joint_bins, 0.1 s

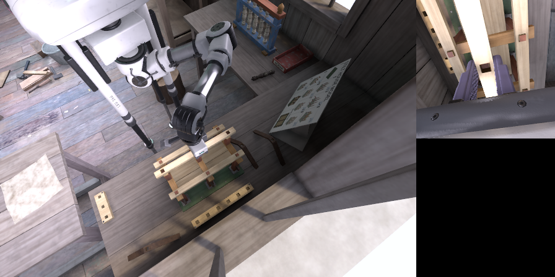R joints -56 108 77 117 68 93 36, 644 -43 306, -1 0 -100, -98 17 1, 23. Torso joints 661. Base. Camera 895 -154 956, -36 25 -90, 66 75 -6

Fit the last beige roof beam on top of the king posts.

128 128 129 129 129 127 128 0 128 128 128 128
